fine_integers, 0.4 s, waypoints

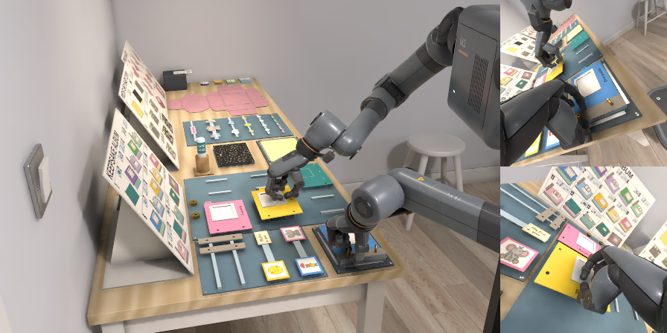R 523 -100 32, 4 0 -100, 100 7 4, 0, tips 17 35 107, 25 54 109, 6 44 73, -13 40 65. L 377 135 17, -1 2 -100, -43 90 2, 8, tips 17 -28 108, 25 -62 109, 6 -45 64, -13 -42 57. Base. Camera 515 1028 649, 7 -90 -42, -100 -6 -3
52267,-9987,3169,21276,22737,359,0,1726,3540,10730,2456,5403,10919,560,4384,7322,-1316,4045,6506,37702,13497,1745,6966,-30534,-330,840,1708,-2837,10821,2528,-6173,10939,560,-4480,6380,-1345,-4168,5664,0,0,0

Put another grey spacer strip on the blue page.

55857,-11817,5361,21320,22845,472,0,1819,4296,10395,2354,4694,10488,560,4382,7109,-1316,4044,6278,37774,13545,4097,7180,-30519,-379,1266,1710,-2553,10823,2525,-6644,10935,560,-4330,7224,-1340,-3997,6392,-5,2,-1
